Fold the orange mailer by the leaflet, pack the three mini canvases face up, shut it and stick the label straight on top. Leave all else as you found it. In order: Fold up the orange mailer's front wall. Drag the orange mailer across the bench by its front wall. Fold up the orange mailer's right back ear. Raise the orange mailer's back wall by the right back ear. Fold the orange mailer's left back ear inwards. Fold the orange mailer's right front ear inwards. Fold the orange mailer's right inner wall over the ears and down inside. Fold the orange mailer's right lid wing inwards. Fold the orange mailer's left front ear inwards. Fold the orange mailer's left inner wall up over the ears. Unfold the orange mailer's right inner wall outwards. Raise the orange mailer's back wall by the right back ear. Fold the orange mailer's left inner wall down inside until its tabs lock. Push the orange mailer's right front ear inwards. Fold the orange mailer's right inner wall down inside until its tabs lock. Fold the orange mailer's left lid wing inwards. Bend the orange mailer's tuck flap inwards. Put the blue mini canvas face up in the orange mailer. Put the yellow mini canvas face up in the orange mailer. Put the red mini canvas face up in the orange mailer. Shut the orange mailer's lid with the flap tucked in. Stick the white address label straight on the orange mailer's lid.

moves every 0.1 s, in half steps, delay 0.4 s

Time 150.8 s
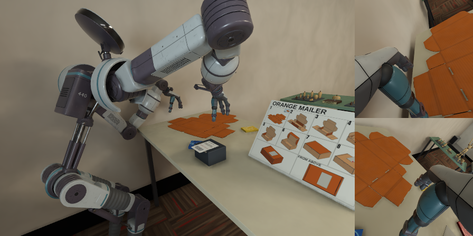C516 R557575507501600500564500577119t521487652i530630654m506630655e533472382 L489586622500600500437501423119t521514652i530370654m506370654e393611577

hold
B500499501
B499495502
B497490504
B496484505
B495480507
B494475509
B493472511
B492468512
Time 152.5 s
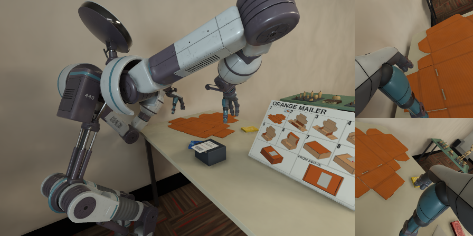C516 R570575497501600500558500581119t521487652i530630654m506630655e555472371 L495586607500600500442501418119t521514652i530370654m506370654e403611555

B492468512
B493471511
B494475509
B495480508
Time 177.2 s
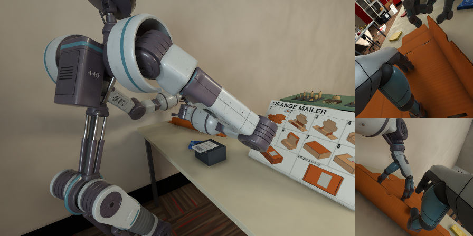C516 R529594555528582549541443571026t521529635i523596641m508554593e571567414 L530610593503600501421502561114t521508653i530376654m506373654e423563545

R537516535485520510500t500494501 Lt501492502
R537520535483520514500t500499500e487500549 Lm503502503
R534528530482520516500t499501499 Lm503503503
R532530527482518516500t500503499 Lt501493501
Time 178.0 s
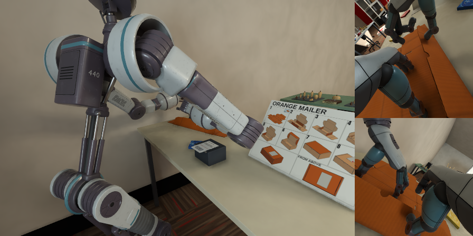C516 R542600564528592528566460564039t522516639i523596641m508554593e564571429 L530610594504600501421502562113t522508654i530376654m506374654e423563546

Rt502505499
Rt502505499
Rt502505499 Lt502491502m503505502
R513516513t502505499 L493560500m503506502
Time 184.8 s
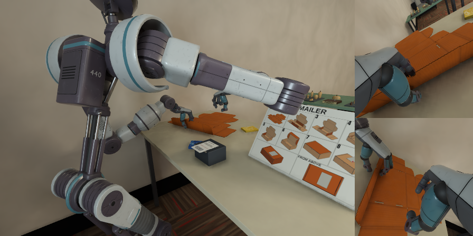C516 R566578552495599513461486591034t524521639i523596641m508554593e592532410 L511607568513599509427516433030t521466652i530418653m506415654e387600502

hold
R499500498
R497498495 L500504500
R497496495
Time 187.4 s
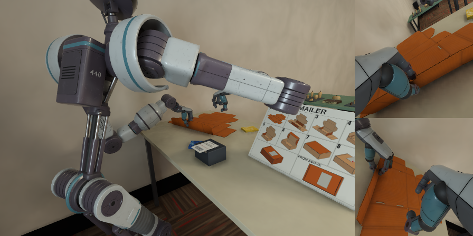C516 R566577551495599513461486591034t524521639i523596641m508554593e593531410 L512604568512599511428517432001t522453654i530431655m506432655e389600502

Lm501510495
L499500496500498500500t504468486i500520491m501512495
L493500483500488500500t504470487
L485500467500476500500m500512494e497510473
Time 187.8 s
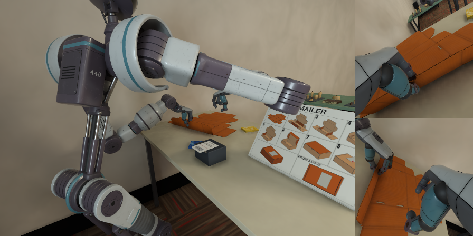C516 R566578551495599513461486591034t524521639i523596641m508554593e593531410 L512604568512599511428517432000t521451653i529433654m506433654e389600502

L478500448500468500500e487512470
L473500437500462500500e484510472
L471500430500460500500t504468486i495517492e493510467
L471500430499460503500e495508474
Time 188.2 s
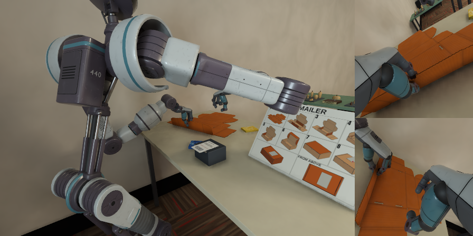C516 R566578551494599512461486591034t524521639i523596641m508554593e593531410 L511604566512599512432517429000t522451653i534434654m506433655e389600500

L471502430499464503500e497506481
L472502432499468503500e501510468
L473502434499472503500e508514450
L474500435499474503500e513514444
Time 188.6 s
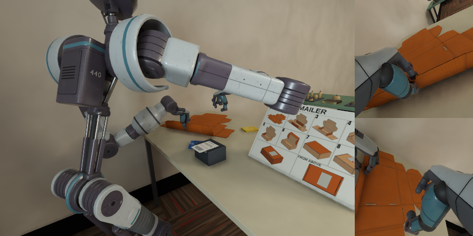C516 R566577551494599513461486591034t524521639i523596641m508554593e593531410 L505604554509598515453518413000t521451653i532435654m505432655e386603494

L476500442499476503500e513512446
L480500448498480501500e513510454
L485500459498484501500e510506465
L489502472499488503500
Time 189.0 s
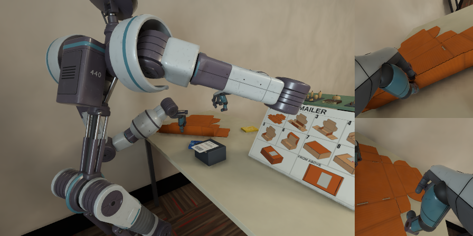C516 R566577551494599513461486591034t524521639i523596641m508554593e593531410 L499604540506598517473518405000t520451653i530435654m505432655e386605487

L493500486499492503500
Lt507468486m502514494
hold
hold
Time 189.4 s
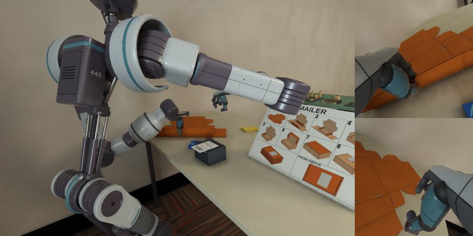C516 R566578551494599513461486591034t524521639i523596641m508554593e593532410 L495604531504598517485517403000t520451653i530435654m505432655e387607477

hold
hold
L502500499
hold
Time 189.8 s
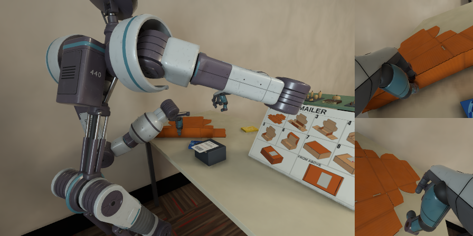C516 R566578551495599513461486591034t524521639i523596641m508554593e592531410 L495604529502599517487517402000t521451653i530435654m506432655e388607475

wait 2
L501500502500512500500
L502500503500524500500
L502500503500528500500
L502500503499526498500
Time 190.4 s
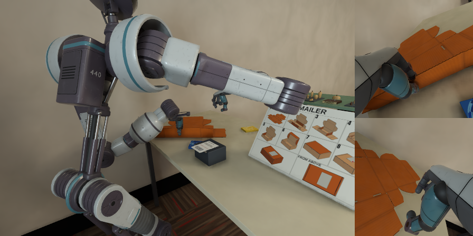C516 R566578551495599513461486591034t524521639i523596641m508554593e593531410 L495604529502599517487517402000t521451653i530435654m506432655e388607475

L501500502499518498500
hold
hold
hold
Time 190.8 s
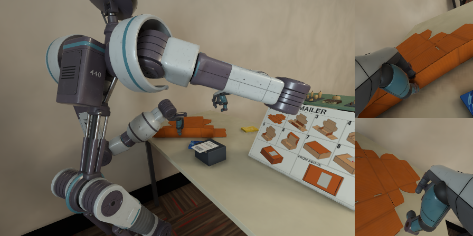C516 R566578551495599513461486591034t524521639i523596641m508554593e592531409 L495604530504599517473517405000t522451653i531433654m506435654e384606479

R493508507500478500500 Lt502483494i499511496m500505497
R484514513500456500500 L500496500t500501500i500501500m500501500
R481522522500446500500 L501480502i500499500m500499500e510500512
R480528528500446500500 L502456503500502500500e521498522
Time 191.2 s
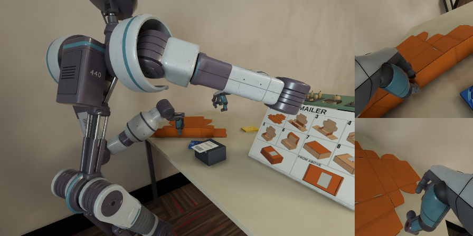C516 R566578551494599513461486591034t524521639i523596641m508554593e592531410 L496604530506599516468517407000t522451653i531433654m506435654e381606481

R478530529500446500500 L500434507499512503500t500500499i500499500m500499500e526494536
R478528529500446500500 L499424517498524504500t500498500i500501500m500501500e522486555
R480528528499446498500 L500436543496542505500t500502500i500497500m500497500e498476585
R481532526497446499500 L501456571494558506500t500506500i500493499m500492500e470464608
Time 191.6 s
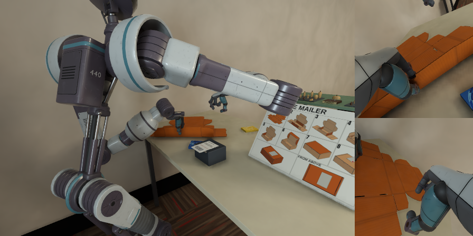C516 R563581554491599511436486576034t524521639i523596641m508554593e591534417 L496601530506598516468517407000t522454654i531431655m506434655e381606481

R483532525497448499500 L499480589493566507500t499510499i499487499m500488500e450452614
R483530525499448498500 L499496594493570507500t499514499i499488499m500487500
R485534522499446498500 L499520587493570507500t499514499i499489500m500488500
R489538517498446497500 L498536578492568505500t500511500i500491500m500489500
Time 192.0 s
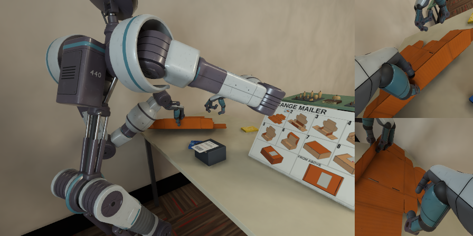C516 R558587559488599507412486546034t524521639i523596641m508554593e586538434 L496588535506599514448515416004t522455654i531429655m506433655e384603493

R494540513498446497500e457486591 L500558558492568505500t500509501i500491501m500489500
R497542507498448497500e457484583 L500574536491566504500t500509501i500490501m500489500
R500542500499454498500e460490567 L499578517491562504500t500510500i500489500m500489500
R503536493499462498500 L500568507493554504500t500511500i500489500m500489500
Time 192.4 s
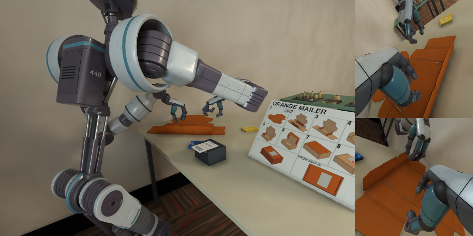C516 R555594564485599502402485510034t524521639i523596641m508554593e578539453 L496589553503600507413507451034t521470653i530415654m506417654e374592515

R503528493498478497500 L500552500497534502500t500511500i500489500m500489500
R502522496 L500538500t500511500i500489500m500489500
L499522498t501511500i500489500m500489500
L500508500t501512500i500489500m500489500
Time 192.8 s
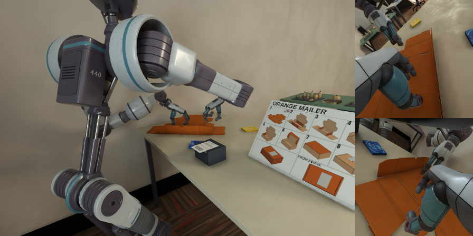C516 R554602564485599498404485475034t524521639i523596641m508554593e569537469 L496603559500600502400500494058t521481653i530402655m506403655e367584527

Lt500512500i500489500m500486500
R500502500 Lt500512500i500490500m500483500
Lt500507500m500485500
Lm500488499
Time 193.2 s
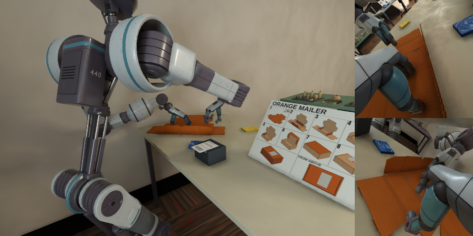C516 R555605564487599496406486469034t524521639i523596641m508554593e566537472 L496609559500600501400500504085t521495653i530388655m506391654e367582529

hold
L500508500m500497500
L500512500m500501500
L500518500m500502501
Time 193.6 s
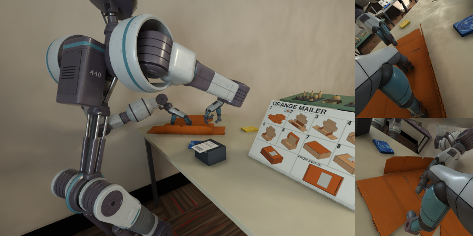C516 R555606564487599496406486470034t524521639i523596641m508554593e566537472 L496609559500600501400500504113t521508653i530376655m506373654e366583528

L500522500t500497501i500502501
L500528500t500491502i500505501m500505502
L497532499t500485503i500508502m500507502
L497532499t500482503i500509501m500508502
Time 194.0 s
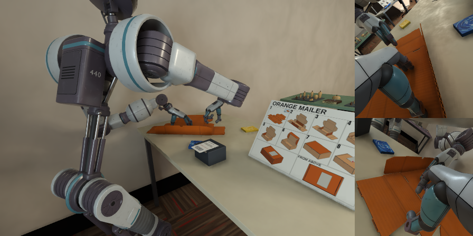C516 R555605563487599496406486470034t524521639i523596641m508554593e566537472 L496610559501600501400501504115t521508653i530376655m506369653e366583528

hold
hold
Lt501484503
L502504503498500501500m500507502
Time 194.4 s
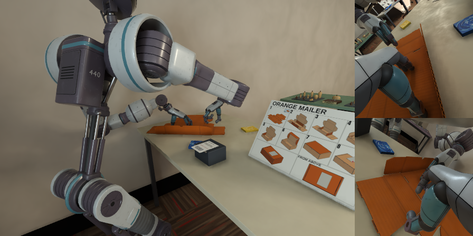C516 R554605563487599496406487470034t524521639i523596641m508554593e566537472 L496610559502600501400502503113t521508653i530379656m506370653e366583528

L501502502498500504500t501489502i500503501m500506501
L500500500t501500500i500495499m500502500
L499482498t500510498i500489498m500498500
L497458499499500503500t500507498i500495498m500502500
L498438501501496502500t500499499i500503499m500506500
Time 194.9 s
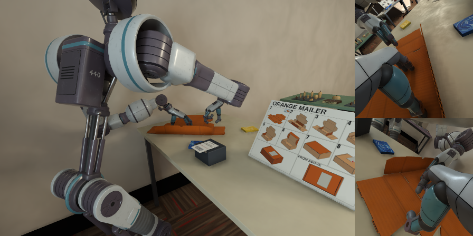C516 R554606563487599496406486470034t524521639i523596641m508554593e566538472 L496610559502600501400502503107t521505654i530383656m506372654e366583528

L500436500500486500500t500492500i500508500m500510500
L501440497501470497500t500490500i500509500m500510500
L501440494502454496500t500490500i500510500m500511500
L502446482504446495500t500490500i500511500m500511500
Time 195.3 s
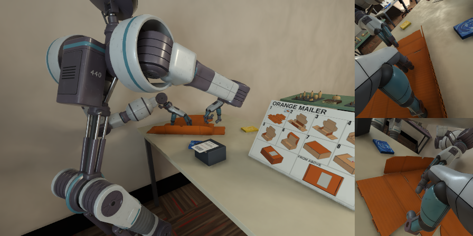C516 R555605564487599496406486470034t524521639i523596641m508554593e567537472 L496606559500600500400500503112t521508654i530376655m506374655e367582530

L504454469506444494500t500490500i500511500m500511500
L505468453506444494500t500491500i500511500m500511500
L506480443504444495500t500491500i500511500m500511500
L509490437505444497500t500492500i500511500m500511500
